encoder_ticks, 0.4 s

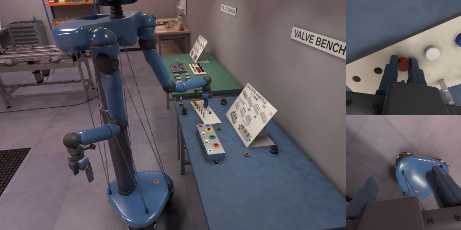R joints 97 -7 120 0 -113 0, 43 -513 114, 0 0 -100, -99 12 0, 94. L joints 44 16 78 0 -94 -44, 404 534 34, 0 0 -100, 0 -100 0, 21. Torso joints 806. Base. Camera 798 -1105 959, -33 79 -52, 93 37 -3
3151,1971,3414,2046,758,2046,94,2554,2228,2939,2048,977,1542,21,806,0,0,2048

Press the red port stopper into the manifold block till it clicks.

3150,1971,3414,2046,758,2047,94,2554,2230,3009,2048,905,1542,0,806,0,0,2048
